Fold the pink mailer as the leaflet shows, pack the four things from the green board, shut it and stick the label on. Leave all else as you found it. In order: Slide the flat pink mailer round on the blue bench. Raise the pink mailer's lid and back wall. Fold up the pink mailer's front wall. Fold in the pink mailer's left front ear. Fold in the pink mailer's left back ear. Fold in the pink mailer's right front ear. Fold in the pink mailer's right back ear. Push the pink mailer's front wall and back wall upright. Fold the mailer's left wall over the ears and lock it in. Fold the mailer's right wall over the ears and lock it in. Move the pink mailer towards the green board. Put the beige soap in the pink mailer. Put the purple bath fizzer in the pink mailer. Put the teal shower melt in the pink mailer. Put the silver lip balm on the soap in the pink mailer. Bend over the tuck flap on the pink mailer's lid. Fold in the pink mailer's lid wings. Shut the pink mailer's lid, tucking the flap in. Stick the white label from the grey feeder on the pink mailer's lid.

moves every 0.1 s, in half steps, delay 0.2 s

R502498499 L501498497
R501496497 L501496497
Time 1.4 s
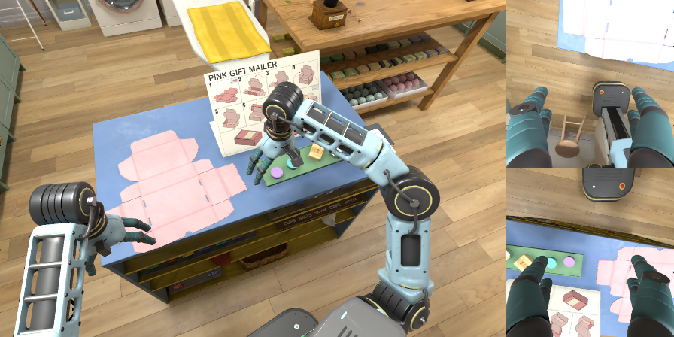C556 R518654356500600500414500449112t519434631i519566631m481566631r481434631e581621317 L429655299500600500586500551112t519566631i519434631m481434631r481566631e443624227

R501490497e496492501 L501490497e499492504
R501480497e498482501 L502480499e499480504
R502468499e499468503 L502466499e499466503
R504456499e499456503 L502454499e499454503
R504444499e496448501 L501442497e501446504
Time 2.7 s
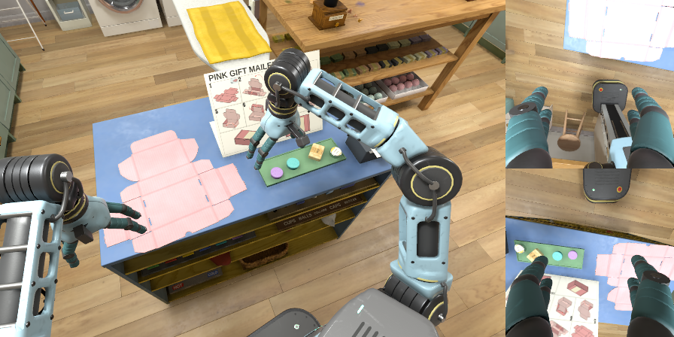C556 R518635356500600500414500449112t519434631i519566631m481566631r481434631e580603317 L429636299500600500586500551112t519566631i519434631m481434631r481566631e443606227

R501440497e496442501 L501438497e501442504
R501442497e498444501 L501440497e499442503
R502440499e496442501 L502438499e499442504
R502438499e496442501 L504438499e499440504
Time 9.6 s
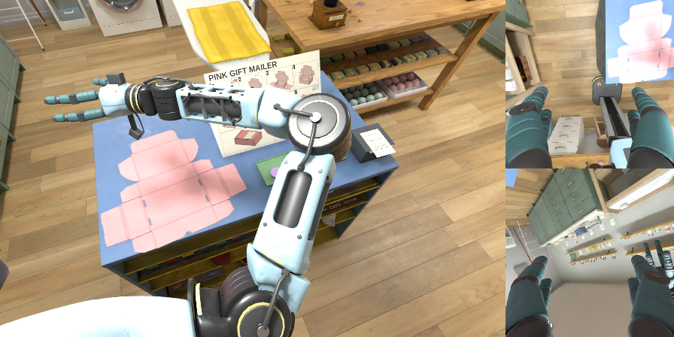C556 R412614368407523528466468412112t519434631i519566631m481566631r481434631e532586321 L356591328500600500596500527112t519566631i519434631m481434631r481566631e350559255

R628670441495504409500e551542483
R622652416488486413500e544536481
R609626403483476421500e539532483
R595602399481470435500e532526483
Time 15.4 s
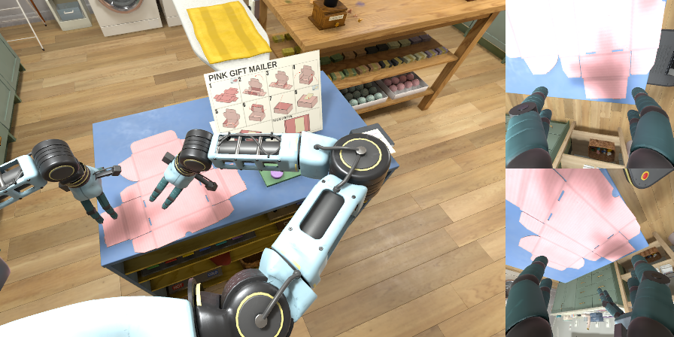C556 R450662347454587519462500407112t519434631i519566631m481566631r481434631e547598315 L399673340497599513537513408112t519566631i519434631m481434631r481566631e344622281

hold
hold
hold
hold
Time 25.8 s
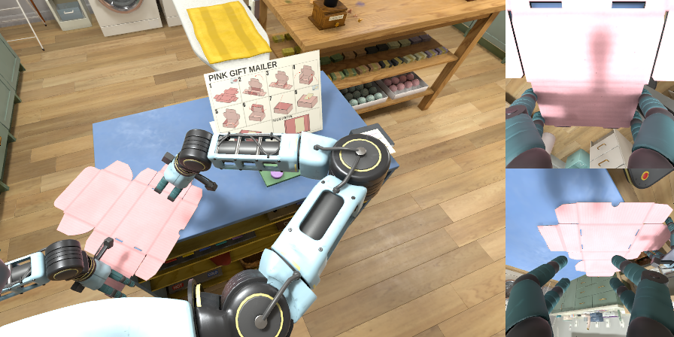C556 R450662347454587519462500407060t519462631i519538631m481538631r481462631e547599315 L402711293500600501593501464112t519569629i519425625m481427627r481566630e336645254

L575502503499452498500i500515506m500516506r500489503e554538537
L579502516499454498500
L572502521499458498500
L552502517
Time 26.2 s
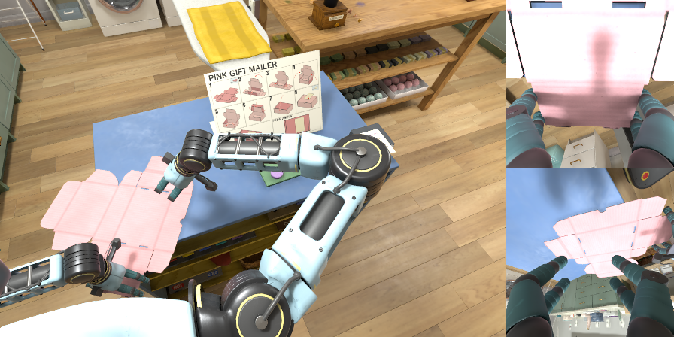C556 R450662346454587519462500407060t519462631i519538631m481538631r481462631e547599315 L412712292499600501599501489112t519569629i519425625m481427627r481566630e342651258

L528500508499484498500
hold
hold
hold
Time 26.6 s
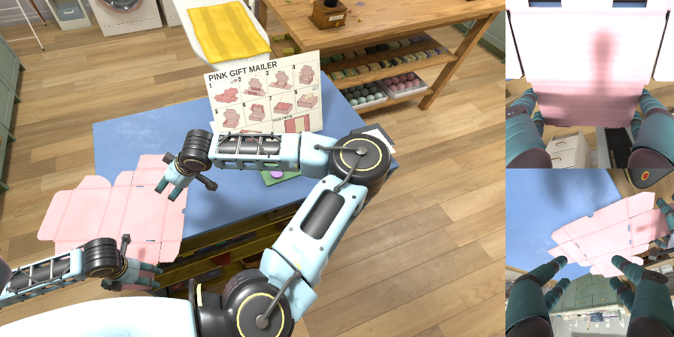C556 R450662347454587519462500407060t519462631i519538631m481538631r481462631e547598315 L419712294498600501600501504112t519569629i519425625m481428627r481566630e350655263

hold
Lt500495502i500509504m500509504r500494502
Lt500499501i500501501m500502501r500499501
Lt500502499i500498499m500498499r500502500
Lt500502499i500498499m500498499r500502500
Lt500501499i500499499m500499499
hold
L499498498
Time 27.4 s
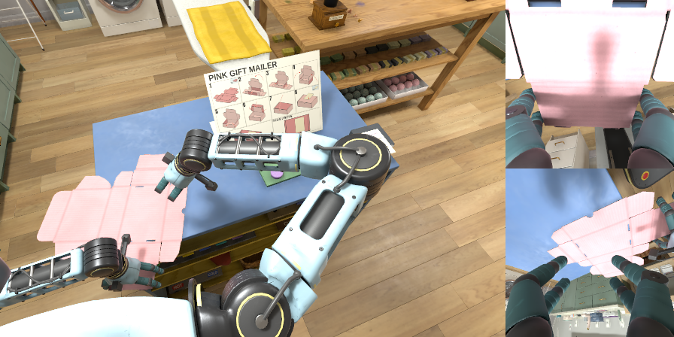C556 R450662347454587519462500407060t519462631i519538631m481538631r481462631e547598315 L420712294499600500600501504112t519572628i519423624m481425626r481569630e350656263

L499496498
L499492498
L499484498
L499474498i500502501
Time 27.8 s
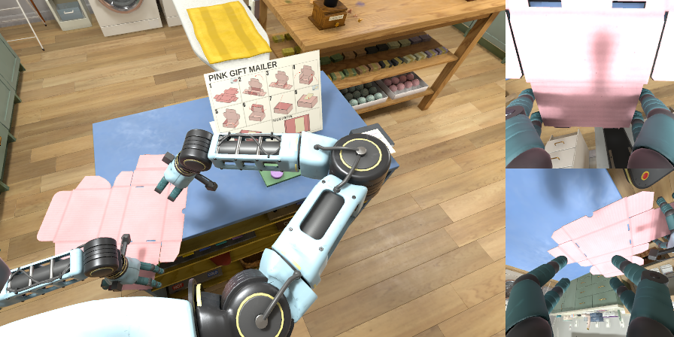C556 R450662347454587519462500407060t519462631i519538631m481538631r481462631e547598315 L420711294499600500600501504112t519572627i519422624m481425625r481570630e350655263

L499464498i500504503r500501500
L499454498t500501499m500502501r500507495
L499444498t500502499i500502502m500501501r500506496
L499444498t500503499
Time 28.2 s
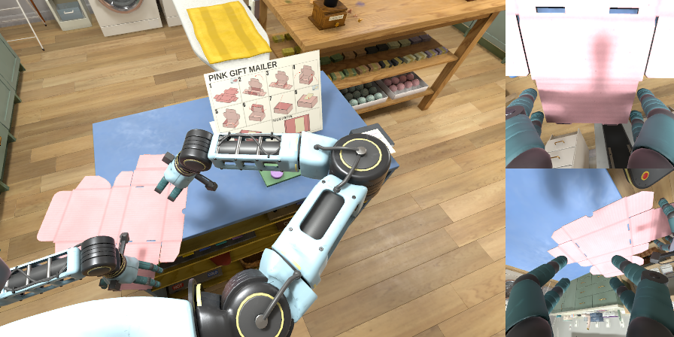C556 R450662347454587519462500407060t519462631i519538631m481538631r481462631e547598315 L420708294500600500600500504112t519572627i519424625m481425625r481570630e350655264

L501458497
hold
hold
Lm500499500
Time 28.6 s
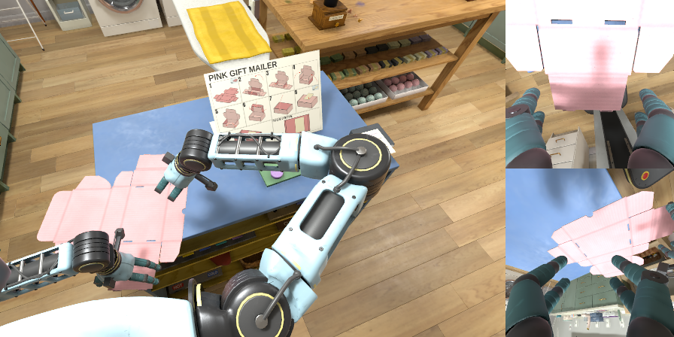C556 R450662347454587519462500407060t519462631i519538631m481538631r481462631e547598315 L420700294500600501600500504112t519575626i519425626m481426626r481575626e349653265

hold
hold
R484514497504500507500 L455486485506492479500t500490505i500511505m500509505r500490505e430470441
R467530496506500513500 L411472472512484458500t500487505i500513505m500513505r500487505e372432367
R452542495508500516500 L371460460516478440500t500488504i500513504m500513505e334380296
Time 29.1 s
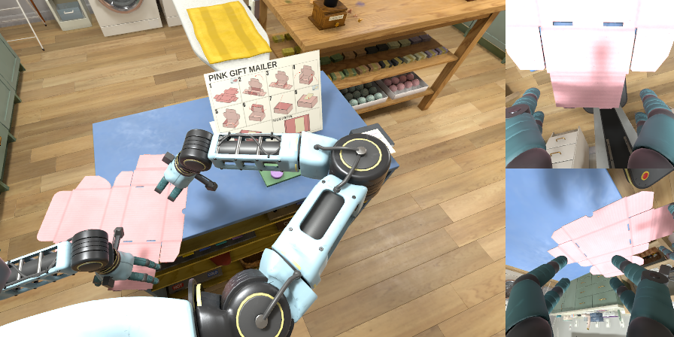C556 R450662347454587519462500407060t519462631i519538631m481538631r481462631e547598315 L420699294500600500600500504112t519575626i519425626m481425626r481575626e350653266

R443546493508500518500 L357456454520476432500t500490501i500510501m500511502r500491502e353328262
R445548493509500520500 L357456456521476434500t500487500i500513500m500514501r500485501
R448550494509500520500 L363460467519476437500t500487500i500512500m500512500
R450550495509500522500 L367472491519476441500t500487500i500512500m500512500r500487500
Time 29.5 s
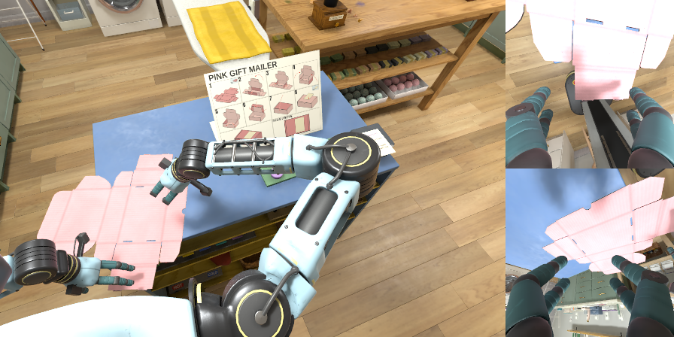C556 R444667347448583521462500408060t519462631i519538631m481538631r481462631e544601318 L405695290525597507596474513106t519561631i519439631m481437631r481563630e329640242

R449550498509500522500 L366486515518474446500t500487500i500512500m500511500r500488500
R447550498509500522500 L363502539520474451500t500487500i500512500m500512500r500488500
R446550497509500520500 L365512551519476454500t500488500i500512500m500511500r500488500
R446550495509500520500 L371520555517478456500t500495500i500512500m500511500r500488500
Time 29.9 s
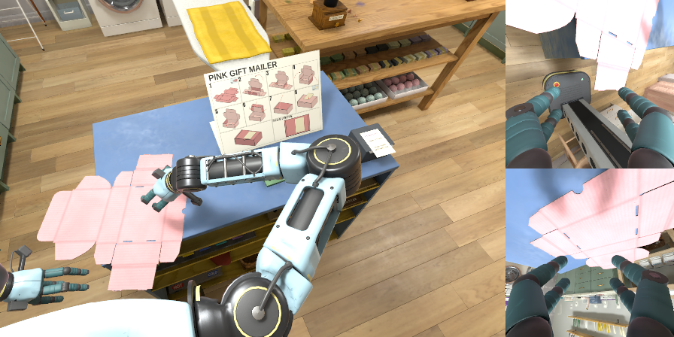C556 R435674346439575525462500408060t519462631i519538631m481538631r481462631e540606321 L386690286553582519580444519076t519545631i519453631m481452631r481548631e323611216

R449548493509500520500 L377520555517480456500t500495500i500505500m500511500r500490500
R465536495506502517500 L383520555515480457500t500496500i500505500m500505500r500495500
R480520498 L387522554516482459500i500504500m500505500r500496500
L399526550515484461500t500497499i500507499m500505499r500495499
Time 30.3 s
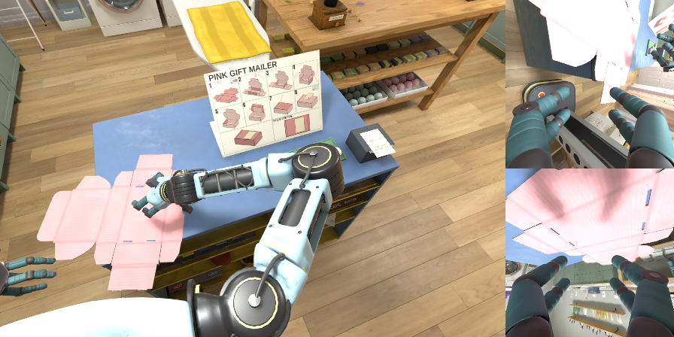C556 R427682346432568528462500407060t519462631i519538631m481538631r481462631e535617324 L366692294568566532562425522054t519535631i519465631m481464631r481535631e323611215

L416532545515486463500t500499500i500502500m500502500r500498500
L440544536514490466500
L463558529515492468500
L485570520514496472500e540620546
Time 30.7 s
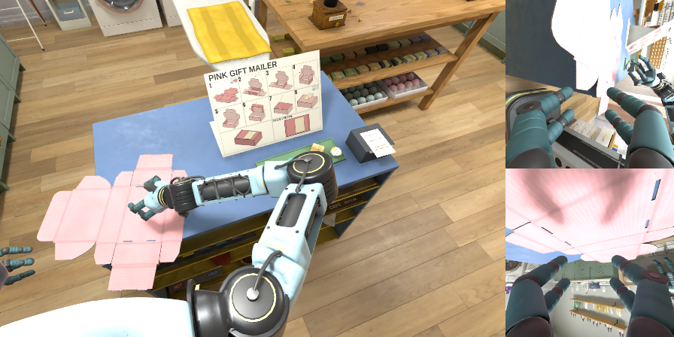C556 R424685346429564529461500408060t519462631i519538631m481538631r481462631e534622324 L348697303578544544540410520045t519531631i519470631m481469631r481531631e323625224

L500572513513496475500e548614545
L506556506509498482500e541584535
hold
hold
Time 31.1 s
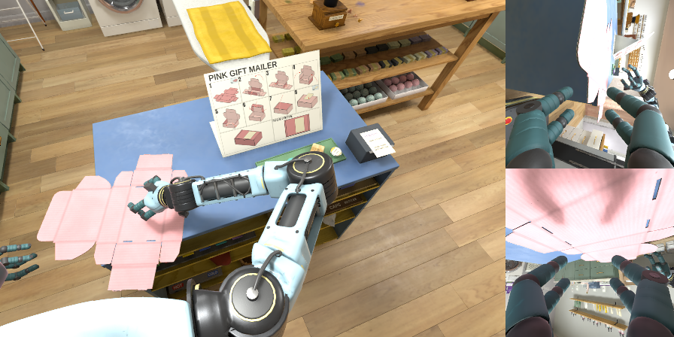C556 R424685346429564529461500408060t519462631i519538631m481538631r481462631e534621324 L344706307583528548525404514046t519531631i519469631m481469631r481531631e329642231

hold
hold
hold
hold
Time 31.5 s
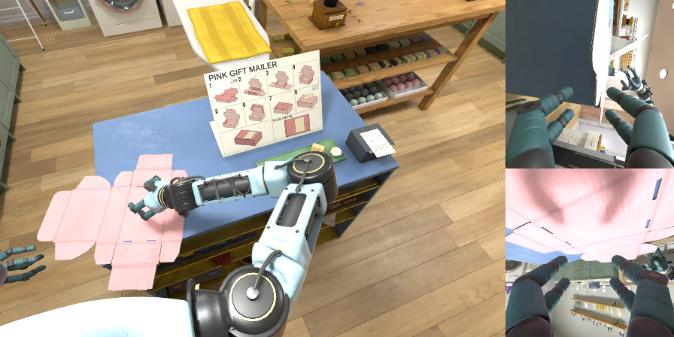C556 R424685346429564529461500408060t519462631i519538631m481538631r481462631e534622324 L345709307583525549522403512046t519531631i519469631m481469631r481531631e331645232

hold
L504498499
R504500501 L506498498
hold
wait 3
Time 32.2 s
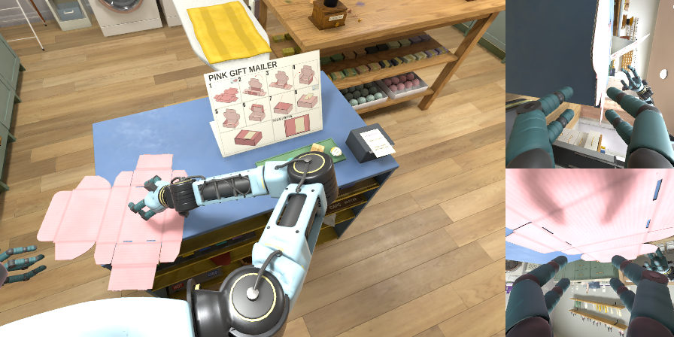C556 R424685346429564529461500408060t519462631i519538631m481538631r481462631e534621324 L345709307583525549522403513046t519531631i519469631m481469631r481531631e331645232

R501532497 L514498517t500495500i500505500m500505500r500495500
R503566497 L524498534e513520515
R503584497 L533498550t500495500i500505500m500505500r500495500e518528522
R504580499 L536498558t500495500i500505500m500506500r500495500e523532524
R504566499 L536498560t500495500i500505500m500506500r500495500e523532526
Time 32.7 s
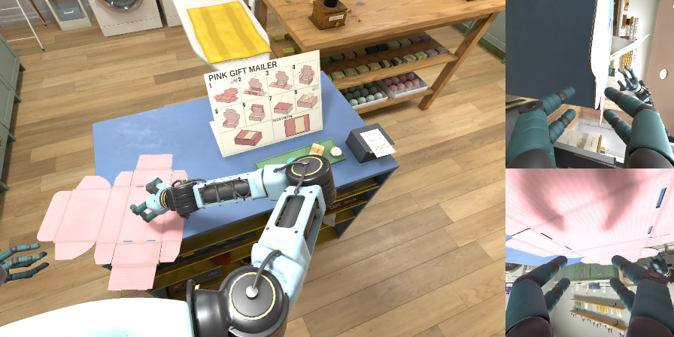C556 R424690346429564530461500408060t519462631i519538631m481538631r481462631e534624323 L347709310583525549522403513039t519527631i519472631m481472631r481528631e331645232

R504552499502500499500 L538498559t500495500i500505500m500506500r500495500e525532530
R503540497 L538498557t500495500i500505500m500506500r500495500e525530532
R503530497 L537498555t500495500i500505500m500506500r500495500e526528534
R503520497 L526498542t500495500i500505500m500506500r500495500e521520525
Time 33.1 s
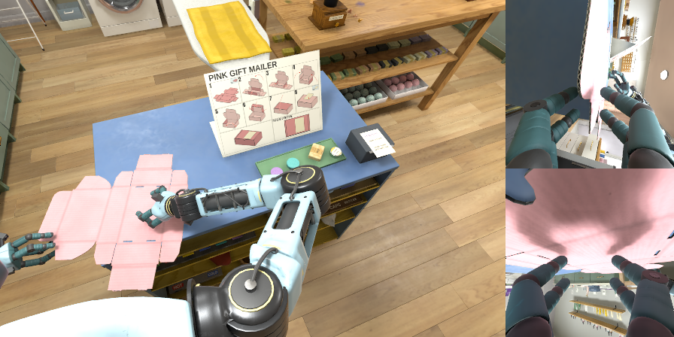C556 R424701346429564530462500408060t519462631i519538631m481538631r481462631e532632322 L353709321584525549522403513026t519521631i519478631m481479631r481522631e335651237

Lt500495500i500505500m500506500r500495500
Lt500495500i500505500m500506500r500495500
Lt500495500i500505500m500506500r500495500
Lt500495500i500505500m500506500r500495500
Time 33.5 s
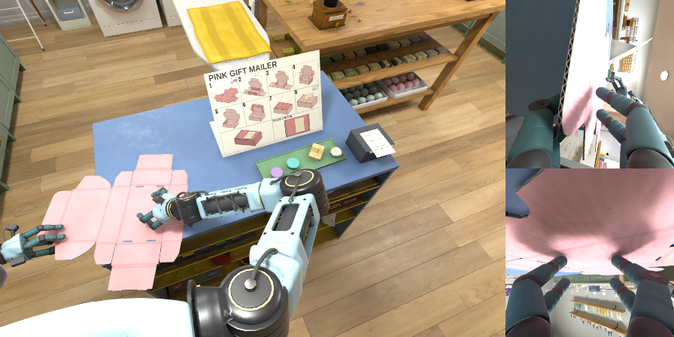C556 R424702346429563530461500408060t518461631i519537631m481538631r481462631e531633321 L356709326583525549522403512015t519514631i519484631m481486631r481516631e338654240

Rt501501500i500501501 L502498499t500495500i500505500m500506500r500495500
Lt500495500i500505500m500506500r500495500
Rt501502500 Lt500495500i500505500m500505500r500495500
Ri500502501 Lt500501500i500505500m500501499r500495500
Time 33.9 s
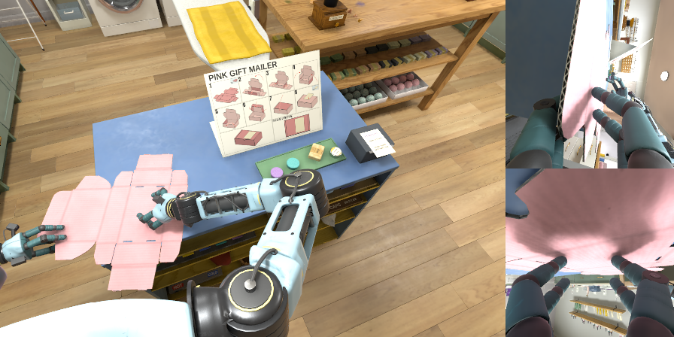C556 R424702346429564530461500408060t518461631i519537631m481538631r481462631e531633321 L356709326583525549522403513005t519509631i519489631m481491632r481511631e338654240

L502492499501500502500t500501500i500503500r500495500
L504464501506502513500t500495498i500505497m500509496r500495497
L511430501514502523500t500491497i500511495m500514494r500490495
L521402499521504531500t500489495i500515492m500518492r500486492
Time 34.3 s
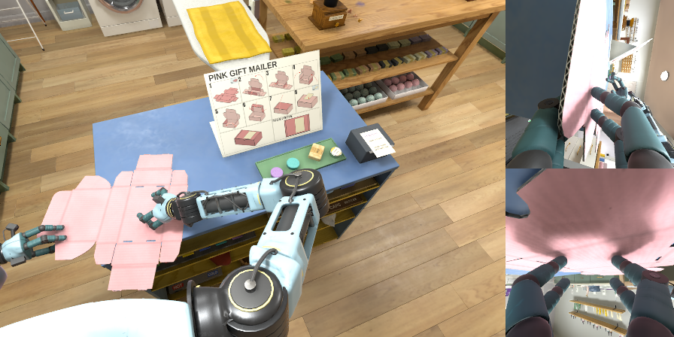C556 R424702346429564530462500408060t518461631i519538631m481538631r481462631e531633321 L356709326583526549523403512002t519509631i519491632m481491632r481508632e338654240

L532388500522506535500
L544386500523510537500
Rt501502501i500502501 L555388501523514537500i500513494
L568394501522516535500
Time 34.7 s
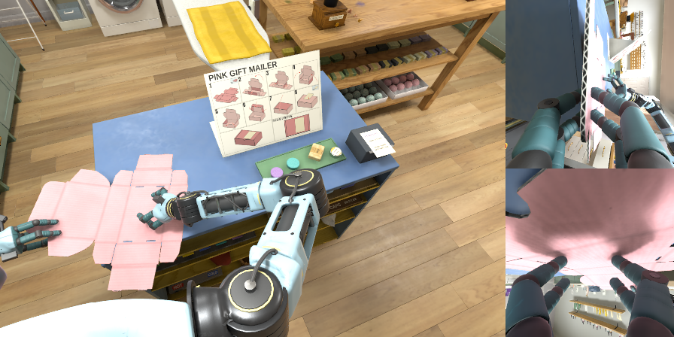C556 R424702346429564529462500408060t518462631i519538631m481538631r481462631e531633321 L360693326579536550541409501000t519507631i519493630m481493631r481507631e330643229

L576400500519518532500
R502512499 L585410502516520530500
Rt501502500 L589420502514520529500
L589434502507516535500
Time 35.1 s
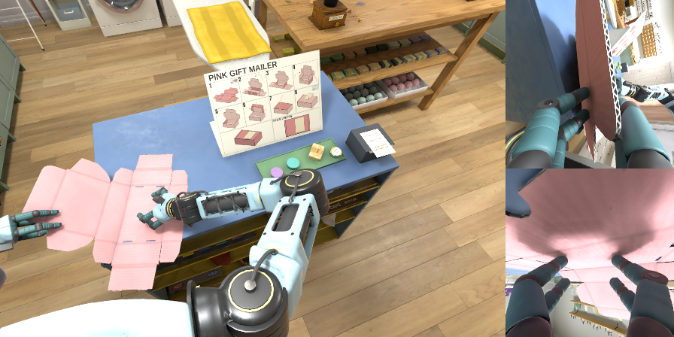C556 R424702346429564530461500408060t518462632i519538631m481538631r481462631e532633321 L368679326576544548555417489000t519507631i519493630m481494631r481508631e326635226

L587446503503510541500
L585456502500506546500i500511495m500515493
L583464502499504549500
L583470502499502549500
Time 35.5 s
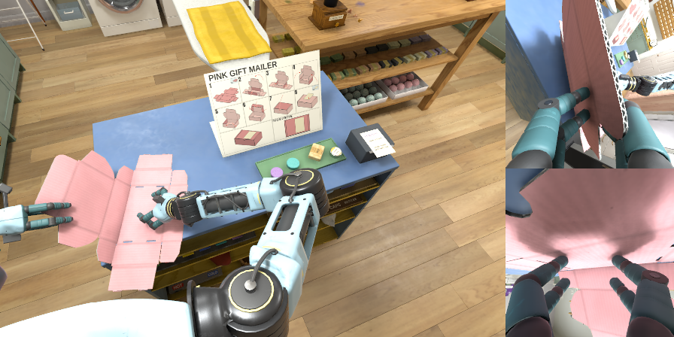C556 R424702346429564530462500408060t518463631i519539631m481538631r481462631e531633322 L383669327567560544572433481000t519508631i519493630m481494631r481509631e324629229

L583476502499500549500
Rt501500499 L583482504499500549500
L585486504497500549500
L585492504497500549500e547530625
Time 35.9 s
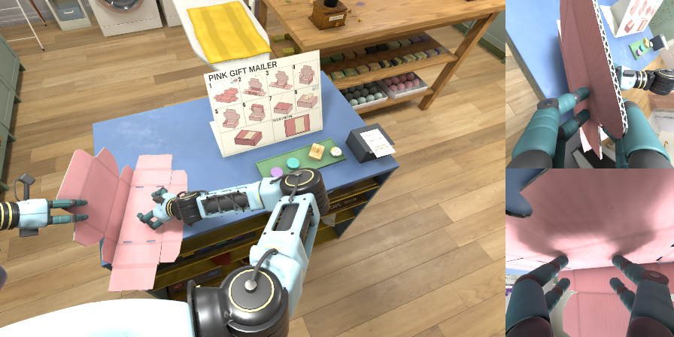C556 R424702346429564529462500408060t518463631i519539631m481538631r481462631e531633322 L393666327551574544586452481000t519508631i519493630m481494631r481509631e325631237

R502512499i500500501 L585498504497500549500
L585504504500500551500
L585510504498500551500
Rt501500501 L585514504498500551500
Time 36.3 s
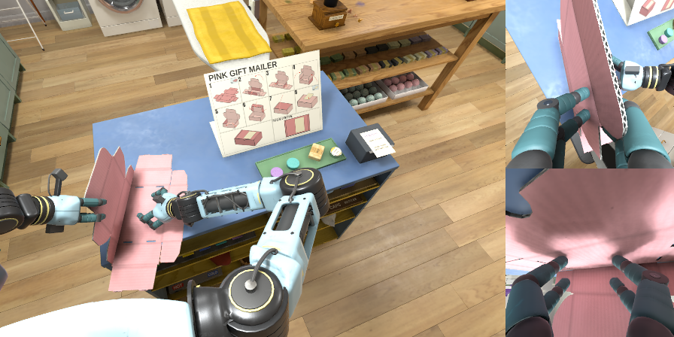C556 R424702346429564529462500407060t519462630i519538631m481538631r481462631e531633322 L407666327526586543596480482000t519508631i519493630m481494631r481509631e334637259

L585520504498500551500e604490624
L583526504498500551500e611484613
L581532503498500551500e619482600
L577538502498500551500e624488583
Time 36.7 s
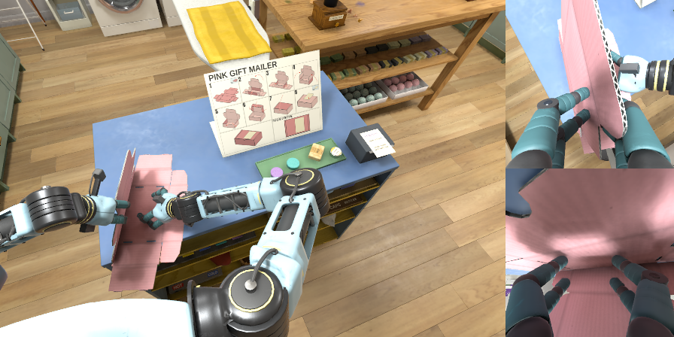C556 R424702346429564529462500407060t519462631i519538631m481538631r481462631e532633322 L419669328501591542598507482000t519508631i519493630m481494631r481509631e349637279

L572540502497502547500
L552530500497502535500
L527514499499500517500t500489495i500510496r500484492
Rt502500500 L480482496505494496500
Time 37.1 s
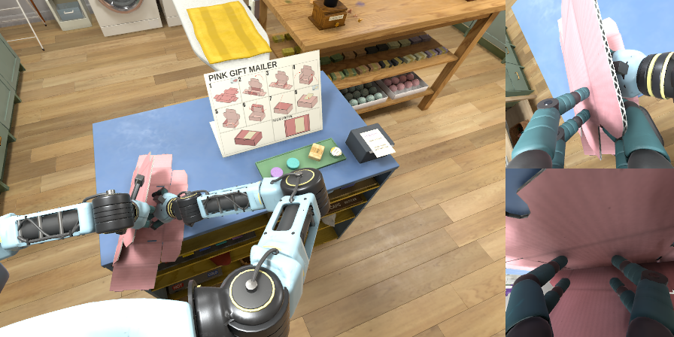C556 R425702346429564529462500407060t519462631i519538631m481538631r481462631e531633322 L429675329478588541593532482000t519508631i519493630m481494631r481509631e367635290

L435454494511488477500
L398442491514480466500e377494439
L375444492514476460500e359492416
L365456492512474458500e359496392
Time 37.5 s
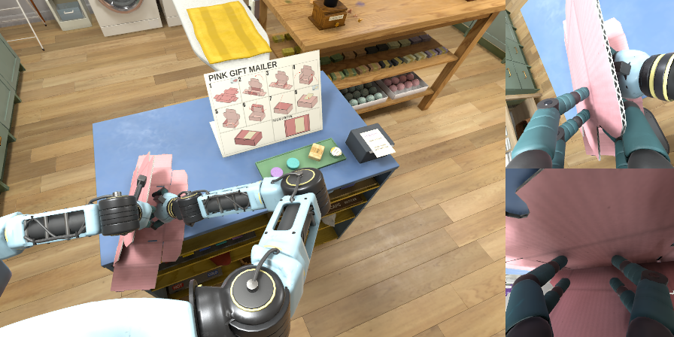C556 R425702346429564529462500407060t519462631i519538631m481538631r481462631e532633322 L425672328479588543595529487000t519507631i519493630m481494631r481509631e365635290

Rt501501500 L359470494508472460500e368504373
L357488494503470459500e382502358
L355504495500470460500e393490348
L355520495497470459500e408478343
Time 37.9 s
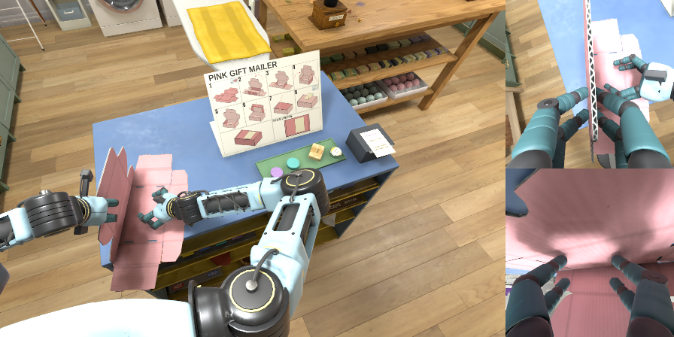C556 R425702346429564529462500407060t519461631i519538631m481538631r481462631e532633322 L405665327492588547600508501000t519506631i519492631m481494631r481508631e344635275

L363532494496472461500i500512495m500517492e429468355
Rt500501500i500502500 L399528495495478472500e456472397
hold
L474504498
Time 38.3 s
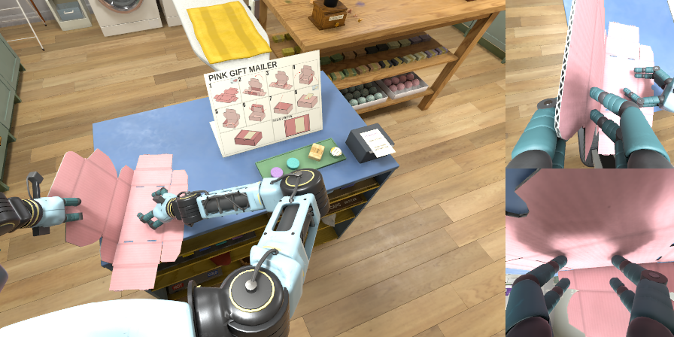C556 R424702346429564530462500408060t519462631i519538631m481538631r481462631e531633322 L383669327506589545597485518000t519506631i519492631m481493632r481507630e327632248

Ri500501500 L491498499
hold
Li500513494m500518490r500487493
R503508497
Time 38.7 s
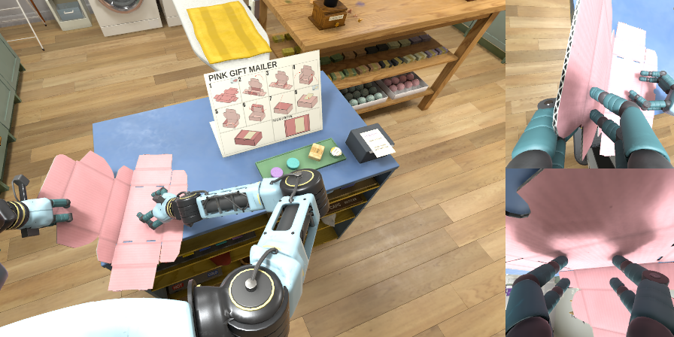C556 R424702346429563530461499408060t519463631i519539631m481538631r481462631e531633321 L380670326508589545596482520000t519506631i519492631m481493632r481507630e326630245

R508482498t501500501
R511452494499502496500i500500501 L498496494501500502500
R513434487491512492500 L494498470501510502500
R515432474482524489500t499500500i500499500 L489500449500526500500
R517450456467542481500 L475500456498550501500t500491496m500518490r500488494
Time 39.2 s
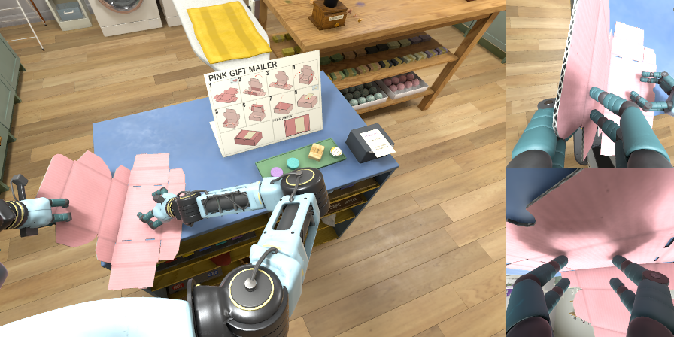C556 R425701346429564530461500408061t519462631i519539631m481538631r481462631e532632322 L379670327507589545596482520000t519506630i519492631m481493632r481507630e326630244

R521466441456558474500e473476519 L463502485498570501500
R521480434448566471500e458482524 L461504523498584501500
R522490434446570469500 L467504555500592500500
R523492436446570469500 L483502577500594500500
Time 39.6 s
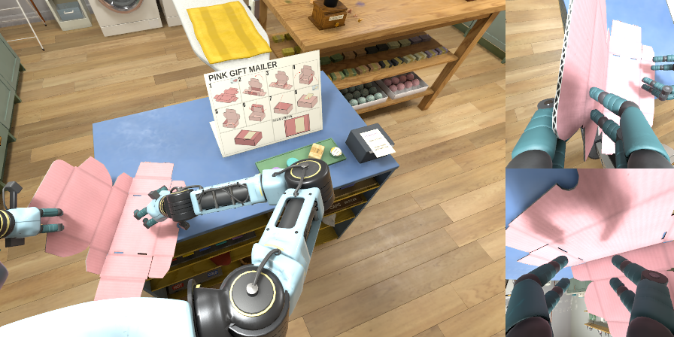C556 R428692340443576532441489420060t518462632i519538631m481538631r481462631e531625324 L376670321518589541598483495000t519506630i519492631m481493632r481508630e323624235

R522494434445570467500 L501500592501596502500
R522494434445570467500 L525498601501594502500
R521494436448568471500 L547498605501592502500
R516496453461550477500 L568498600501588502500e581512659
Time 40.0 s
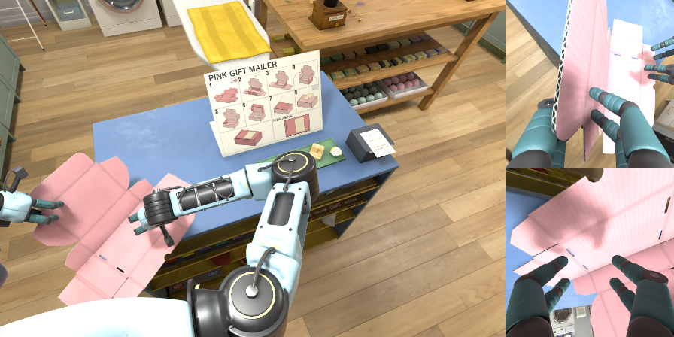C556 R432691330467591525414482452060t518462631i519538631m481538631r481462631e523625327 L373670333536589528584482449000t519506630i519492631m481493632r481508630e327630249

R512496471 L585498592501584504500
L600498581501576504500
R504498492496504499500 L602498568503564503500
L579498543503544503500
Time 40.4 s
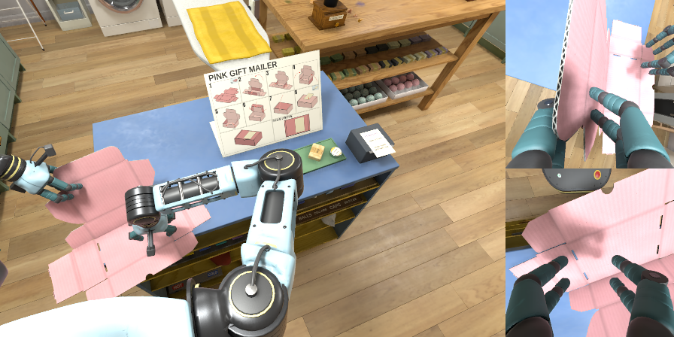C556 R434690323483598512403486479060t518462631i519538631m481538631r481462631e518626328 L382670348545589508552481417000t519506630i519492631m481493632r481508630e340632272

R501500497 L549498522
hold
hold
hold
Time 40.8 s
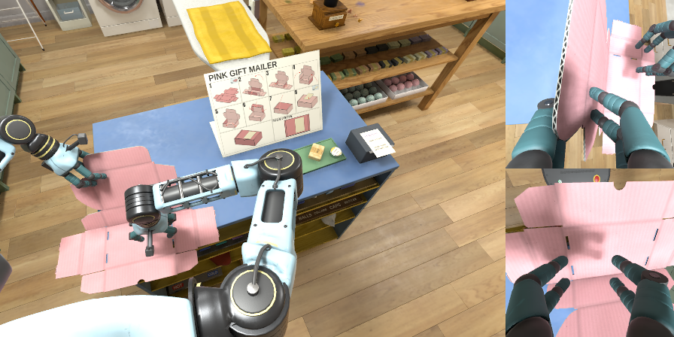C556 R435690323483598511403486480060t518462631i519538631m481538631r481462631e518626328 L393670355546589498532482407000t519506630i519492631m481493632r481508630e349630282

hold
hold
hold
L499500498
Lt500492496m500519489r500488495
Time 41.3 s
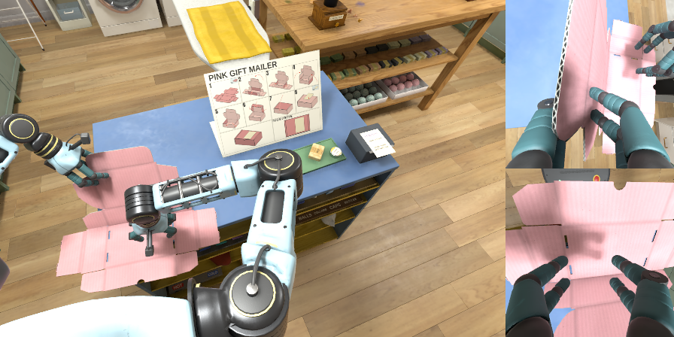C556 R434690323483598511403486480060t518462631i519538631m481538631r481462631e518626328 L394670355545589499531483406000t519506630i519492631m481493632r481508630e349630282

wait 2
R487530519492498488500 Lt500496498i500507497m500510495r500494497
R475558538486498477500 Lt500500501i500499500m500499500r500499500
R469578548482496470500 Lt500502500i500498500m500498500r500502500
R473576545483496474500 Lt500504500i500496500m500496500r500504500
R482554529 Lt500511500i500490499m500488499r500511500e511516501
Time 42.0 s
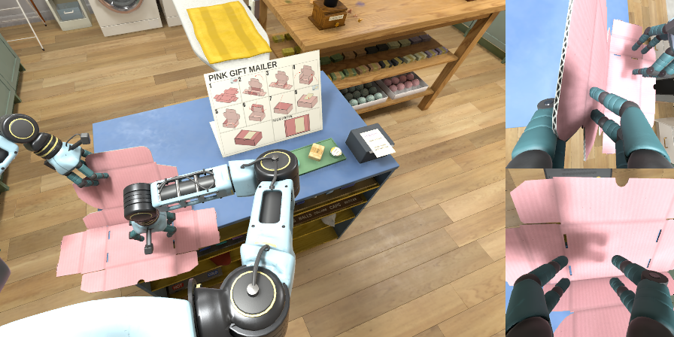C556 R433694325488599508403490480060t518462631i519538631m481538631r481462631e515627329 L394670355545589499531483406000t519507630i519491631m481493632r481508631e349630282

Lt500525500i500477499m500477499r500526500e524536503
R497510503499500498500 Lm500479499r500522500e537550505
Lt500514500i500486500r500514500e546556506
Li500495500r500504500e553556508
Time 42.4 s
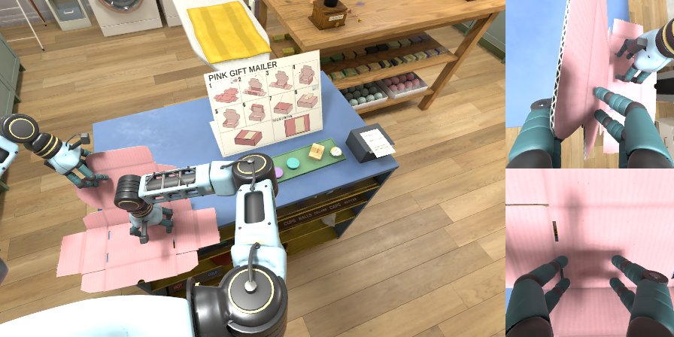C556 R430704331499600500402499478060t518462631i519538631m481538631r481462631e505631329 L394670355545589499531483406021t519518631i519481631m481482631r481519631e350632282

R502506499 L499500496e548546505
R500518500 L492500496m500499500e529526505
R502524499 L482496495e506506500
R500520500 L468490494
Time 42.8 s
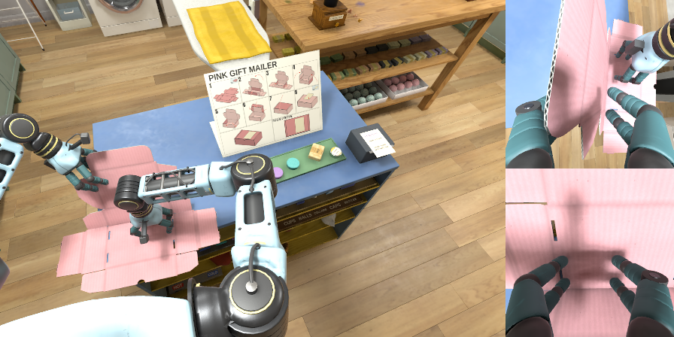C556 R430704331499600500402499479060t518462631i519538631m481538631r481462631e504631329 L394670355545589499531483406048t519532631i519468631m481468631r481532631e357641283

R502516499500500500500 L447482492
L427476490e463474491
R502514499 L413472486e451466485
L407470478e444466478
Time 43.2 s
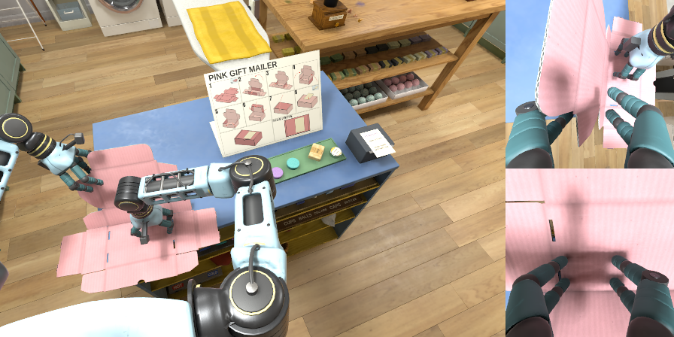C556 R429706331500600500402500479060t518462631i519538631m481538631r481462631e503632328 L389668354545589499531483406048t519532631i519468631m481468631r481532631e355641282

L421474457e441482461
L449478422
Rt501500500 L478492389506504500500
L501508369518510498500
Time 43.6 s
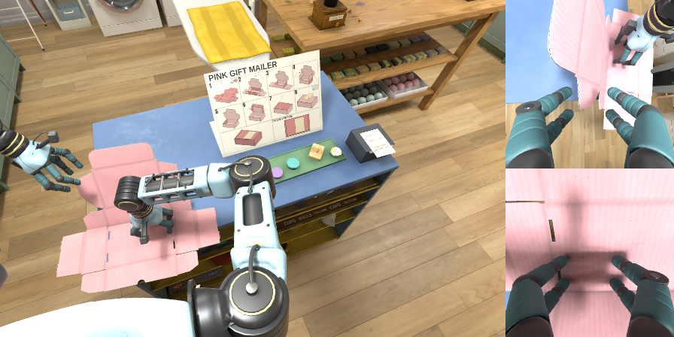C556 R429706331500600500402500479060t518462631i519538631m481538631r481462631e503632328 L375664350545589499531484406048t519532631i519468631m481468631r481532631e346638276

L516528362535520497500
L528546360553528495500
Rt500501501m500501501r500501501 L534556365565536493500
Ri500501501 L536560372570538494500
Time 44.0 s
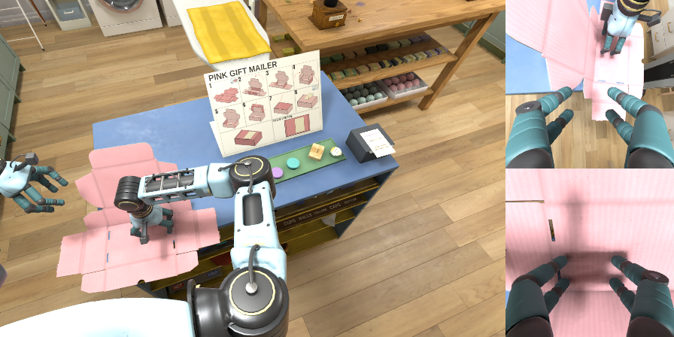C556 R429706331500600500402500478060t519461631i519538631m481537631r481461631e503632328 L374665334545589505528492404048t519532631i519468631m481468631r481532631e338643261

Rr500502501 L535558383568538495500
L535554394563536494500
Rm500502500 L535550402559534495500e509450335
Rr500502500 L534550405557532494500e544482345
